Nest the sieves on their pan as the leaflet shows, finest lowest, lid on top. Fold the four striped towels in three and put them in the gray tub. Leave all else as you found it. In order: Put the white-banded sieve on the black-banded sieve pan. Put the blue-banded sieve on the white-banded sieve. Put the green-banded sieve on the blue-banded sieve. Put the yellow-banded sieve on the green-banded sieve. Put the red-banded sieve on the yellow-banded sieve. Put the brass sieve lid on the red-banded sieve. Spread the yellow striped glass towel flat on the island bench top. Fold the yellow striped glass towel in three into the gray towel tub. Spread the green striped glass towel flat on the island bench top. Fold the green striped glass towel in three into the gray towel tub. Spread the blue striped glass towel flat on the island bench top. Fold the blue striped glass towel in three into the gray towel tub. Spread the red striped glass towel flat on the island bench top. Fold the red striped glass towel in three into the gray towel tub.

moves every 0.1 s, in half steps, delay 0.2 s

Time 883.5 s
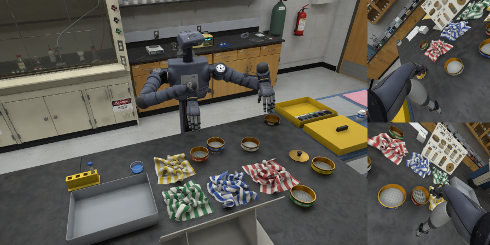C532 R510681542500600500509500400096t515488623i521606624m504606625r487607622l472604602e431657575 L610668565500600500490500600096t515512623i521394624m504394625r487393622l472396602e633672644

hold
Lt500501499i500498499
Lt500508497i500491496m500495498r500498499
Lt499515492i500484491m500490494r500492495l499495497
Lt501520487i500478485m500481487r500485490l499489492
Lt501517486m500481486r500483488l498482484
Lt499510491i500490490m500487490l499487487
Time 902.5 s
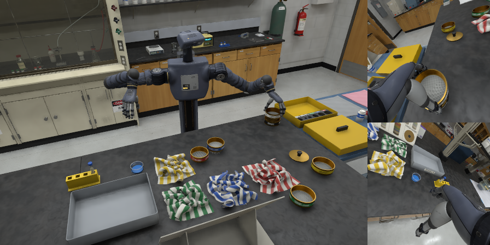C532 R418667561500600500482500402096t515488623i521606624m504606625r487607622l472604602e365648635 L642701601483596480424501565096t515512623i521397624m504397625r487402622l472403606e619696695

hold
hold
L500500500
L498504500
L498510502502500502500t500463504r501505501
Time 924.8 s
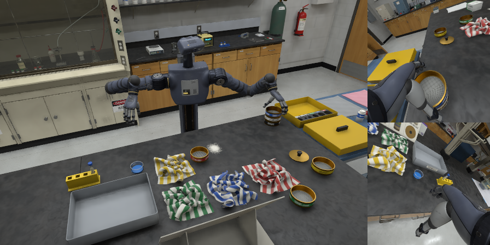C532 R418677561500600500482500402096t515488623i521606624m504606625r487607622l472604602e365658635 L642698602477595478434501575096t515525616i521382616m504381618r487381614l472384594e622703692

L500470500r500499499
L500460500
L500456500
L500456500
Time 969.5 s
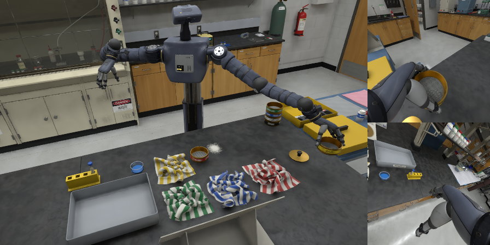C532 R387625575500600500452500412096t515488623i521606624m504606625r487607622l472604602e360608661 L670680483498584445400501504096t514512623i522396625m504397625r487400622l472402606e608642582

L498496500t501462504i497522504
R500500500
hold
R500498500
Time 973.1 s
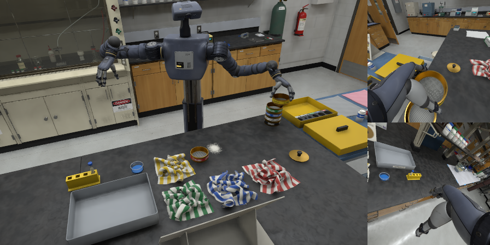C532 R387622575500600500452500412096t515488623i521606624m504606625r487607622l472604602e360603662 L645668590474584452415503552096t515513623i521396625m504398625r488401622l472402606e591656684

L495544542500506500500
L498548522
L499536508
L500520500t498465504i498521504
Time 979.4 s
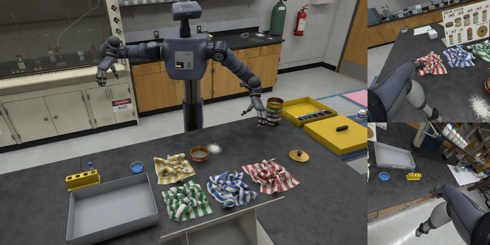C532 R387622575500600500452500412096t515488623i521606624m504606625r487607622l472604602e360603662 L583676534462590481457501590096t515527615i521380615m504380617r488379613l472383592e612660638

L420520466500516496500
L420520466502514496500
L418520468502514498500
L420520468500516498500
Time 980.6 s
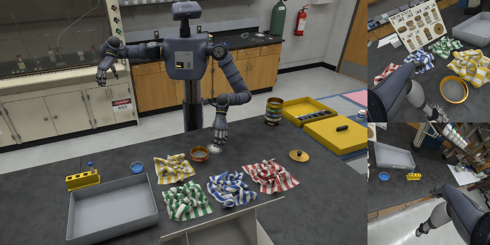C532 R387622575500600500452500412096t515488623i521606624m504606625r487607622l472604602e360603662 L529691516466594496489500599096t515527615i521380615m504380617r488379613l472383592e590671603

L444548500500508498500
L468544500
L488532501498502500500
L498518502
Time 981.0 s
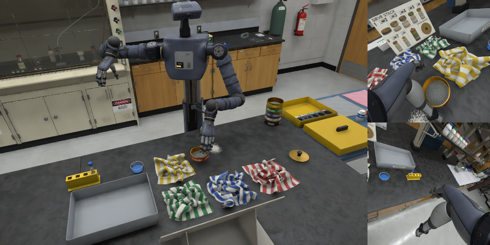C532 R387622575500600500452500412096t515488623i521606624m504606625r487607622l472604602e360603662 L513699516468595500498499600096t515527615i521380615m504380617r488379613l472383592e579674601

hold
hold
hold
L502504498
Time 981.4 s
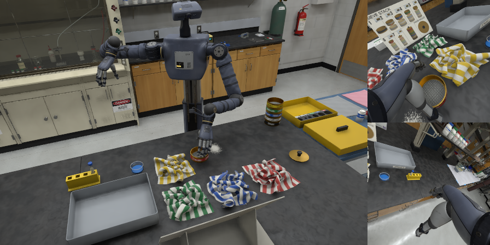C532 R387622575500600500452500412096t515488623i521606624m504606625r487607622l472604602e360603662 L511704517468595499499500600096t515527615i521380615m504380617r488379613l472383592e578676602

L502512498
L502522500
L500530500
L500532500500500502500
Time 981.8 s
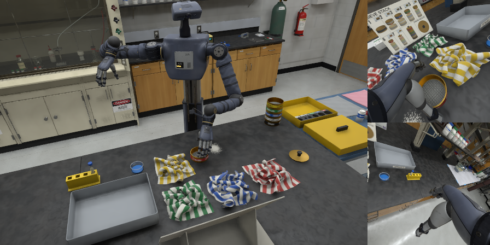C532 R387622575500600500452500412096t515488623i521606624m504606625r487607622l472604602e360603662 L511706516468595499498500600096t515527615i521380615m504380617r488379613l472383592e578676602

L500532500
L500524500
L502514500e504498498
L502506500
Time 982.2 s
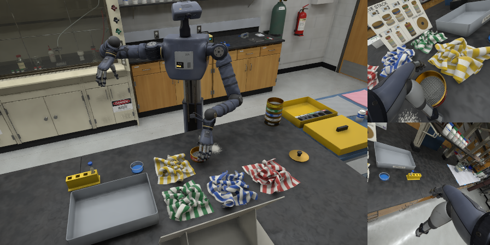C532 R387622575500600500452500412096t515488623i521606624m504606625r487607622l472604602e360603662 L511713516467594499499500600096t515527615i521380615m504380617r488379613l472383592e577677604

hold
hold
Lt500494504i500508506m500509506r500509506l500507506
Lt500488507i500512508m500512508r500512508l500510508
Li500513508m500512508r500513507l500510508
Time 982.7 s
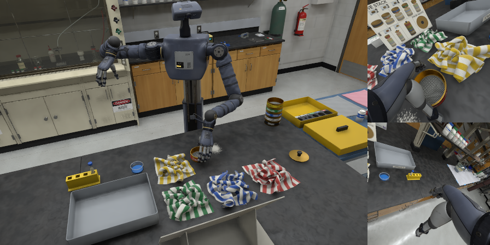C532 R387622575500600500452500412096t515488623i521606624m504606625r487607622l472604602e360603662 L511714516467594499498500600096t515527615i521380615m504380617r488379613l472383592e578676604

L500500500t500492504i500515505m500513503r500513504l500510507
Lt500493503i500514503m500513501r500513501l500509506
Lt500497501i500501500m500501500r500505500l500505503
Lt500488504i499500500m500497501
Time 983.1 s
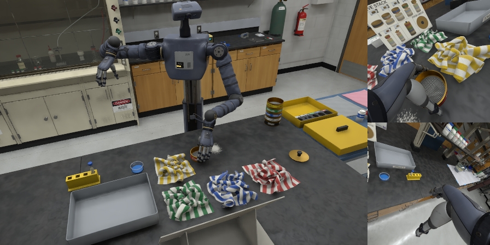C532 R387622575500600500452500412096t515488623i521606624m504606625r487607622l472604602e360603662 L511714516467594499498501600096t515516621i521395624m504396625r488396622l472396602e578676604

Lt500486504i500499500m500498501r500498500
Lt500485504i500507502m500504500r500503500l501503501
Li500510503m500506500
Lt499486503i500510503m500507500r500504501
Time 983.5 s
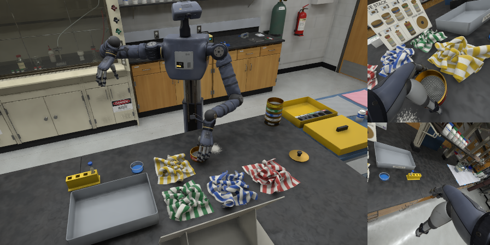C532 R387622575500600500452500412096t515488623i521606624m504606625r487607622l472604602e360603662 L511714516467594499498500600096t515513623i521393624m504394626r488399621l472399604e578676604

Lt499484504r500504501
Lt499482504i500510503
L500496500t499481505r500503501
L500484500t499479505i499511503
L502462498
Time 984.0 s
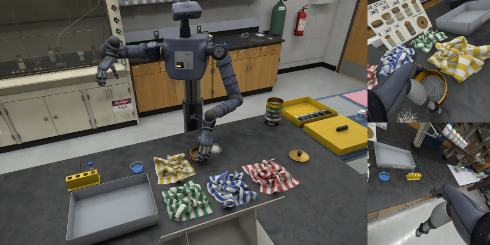C532 R387622575500600500452500412096t515488623i521606624m504606625r487607622l472604602e360603662 L511714516467594499498500600096t516514623i521395624m504396625r487400621l472402605e578676604

L504438500500498500500t500477505i499513504m501507501r501502500
L516428503500496500500
L536432505500494500500t500475505i499514504m501508501r501503500
L554442506500492500500t500473505
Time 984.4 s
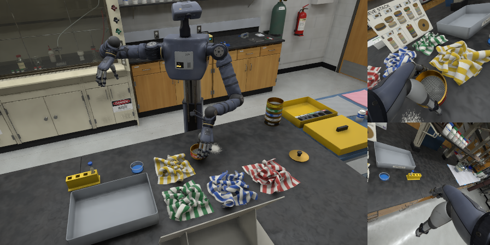C532 R387622575500600500452500412096t515488623i521606624m504606625r487607622l472604602e360603662 L512706516467594499498500600096t515513622i521394624m504396625r487400622l472402605e579675602

L566452509502490500500
L572458509502488500500t501471505i499515504m501508501r500504501
L572460507500486498500
L572460509500486498500t501469505i499517504m501509501r500505501
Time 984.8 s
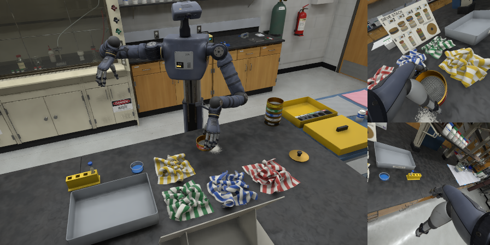C532 R387622575500600500452500412096t515488623i521606624m504606625r487607622l472604602e360603662 L522693517467594497491500600096t515513623i521395624m504396625r488400621l472402605e586673603

L572460509500488500500
L574462509500488500500t501467505i498518504m500510501r501504501
L574462509502488500500t501466505e547472516
L573464515502488498500t501465504i499519504m500511500
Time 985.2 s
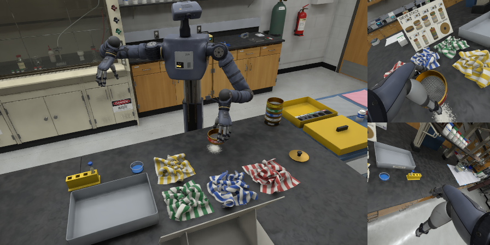C532 R387622575500600500452500412096t515488623i521606624m504606625r487607622l472604602e360603662 L539684519468595494481500598096t515513623i521395625m504397626r487400622l472402605e595669606

L573468521500486498500t500464504i499520504
L572472527500486500500t500463504i499521504m501512500
L572474531500488500500t499462504i499522505m501513501
L572476533500488500500
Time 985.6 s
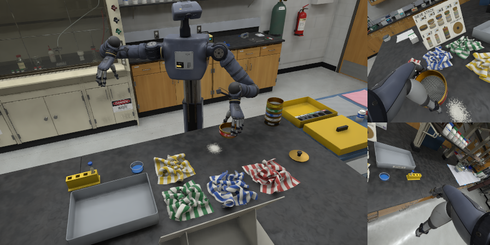C532 R387622575500600500452500412096t515488623i521606624m504606625r487607622l472604602e360603662 L555676522469595491471500596096t516511623i521395624m503396625r487400622l472402605e605663612

L572478533500488500500
L572478533500488498500
L572478533502488498500
L572478533502488500500
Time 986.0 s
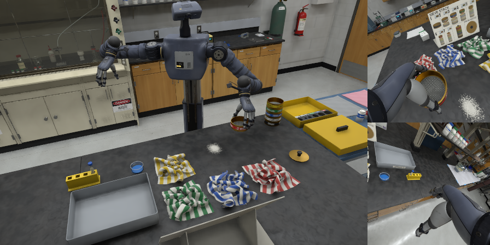C532 R387622575500600500452500412096t515488623i521606624m504606625r487607622l472604602e360603662 L571671529470594488462500593096t515512623i521395624m503397626r487400622l472402605e612659623

L572478533500486500500
L572478535500486500500
L572478535500488500500
L572478533500488498500
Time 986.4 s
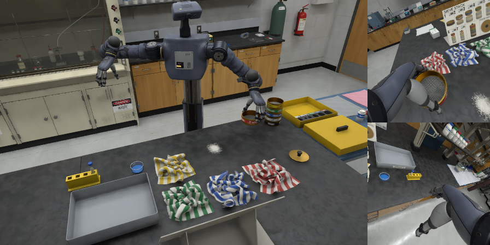C532 R387622575500600500452500412096t515488623i521606624m504606625r487607622l472604602e360603662 L587666536471595485453500588096t515512623i521395625m503397626r487400622l472402605e615658633

L572478533502488498500
L572478533502488500500
L572478535500486500500
L567480543500488498500
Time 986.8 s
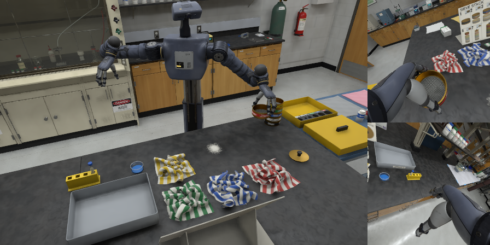C532 R387622575500600500452500412096t515488623i521606624m504606625r487607622l472604602e360603662 L604661544473595482445500584096t515512623i521395625m503397626r487400622l472402605e614658641

L558486554500488498500
L549492564500490500500
L539498571500492500500
L535500575500490500500e470508556
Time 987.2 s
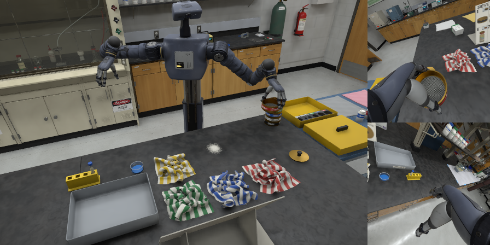C532 R387622575500600500452500412096t515488623i521606624m504606625r487607622l472604602e360603662 L619657553475595480437500578096t515512623i521395625m503397626r487400622l472402605e612659648

L533500575500490500500
L533500575500492498500
L534502577500492498500
L534502577500492500500
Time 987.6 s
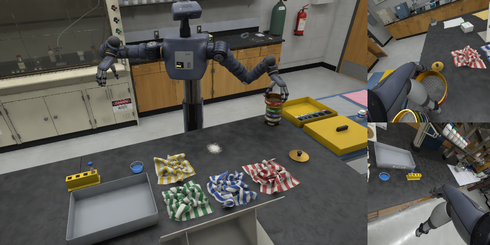C532 R387622575500600500452500412096t515488623i521606624m504606625r487607622l472604602e360603662 L627657569476594477432501573096t515512623i521395625m503397626r487400622l472402605e605661660

L533502575500492500500
L533502575500492500500
L535504575500492500500
L529518566500494500500
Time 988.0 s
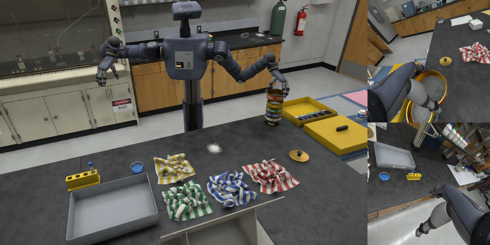C532 R387622575500600500452500412096t515488623i521606624m504606625r487607622l472604602e360603662 L635658586479595475427501569096t515512623i521395625m503397626r487400622l472402605e597662670

L522540550500494500500
L514546529
L505538512
L500524502t501462504i498522504m502513501
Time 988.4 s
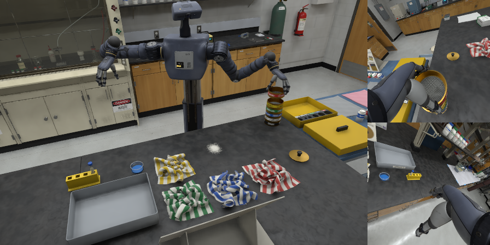C532 R387622575500600500452500412096t515488623i521606624m504606625r487607622l472604602e360603662 L641662601480594474424502565096t515512623i521395625m503397626r487400622l472402605e588663677

hold
hold
hold
hold
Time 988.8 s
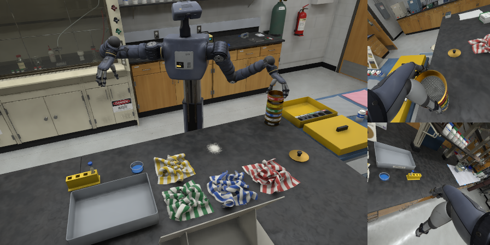C532 R387622575500600500452500412096t515488623i521606624m504606625r487607622l472604602e360603662 L642668602480594474424501565096t515512623i521396625m504397626r488400622l472402605e584665677

hold
L502500500
L502502498
L502504498502500498500
L502506498
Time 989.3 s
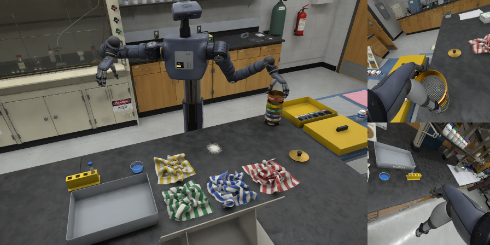C532 R387622575500600500452500412096t515488623i521606624m504606625r487607622l472604602e360603662 L642668602480594474424501565096t516512623i521396625m504396626r488400622l472402605e585665677

L502508500502500498500
L500510500
L500510500
L500510500t499463504i498521504m501514501
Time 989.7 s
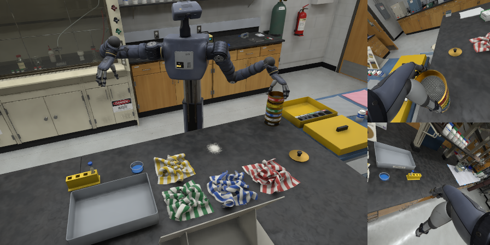C532 R387622575500600500452500412096t515488623i521606624m504606625r487607622l472604602e360603662 L643670602481595475424501565096t516512623i521396625m504396626r488400622l472402605e584665677

L500510500
L500508500
L500506500
L500504500
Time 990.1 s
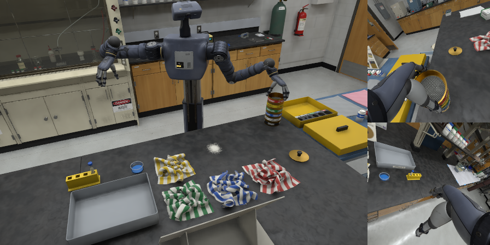C532 R387622575500600500452500412096t515488623i521606624m504606625r487607622l472604602e360603662 L643672602481595476424501565096t516512623i520396625m504396626r488400622l472402605e583666677

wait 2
L500502500t499482504i499510503m501507501r500502500
L500500500t500499500i500501500m500500501r500499500
Lt500501499i500499499m500499500r500498500l500498499
Lt500502499i500498499m500497499r500497500l500497498
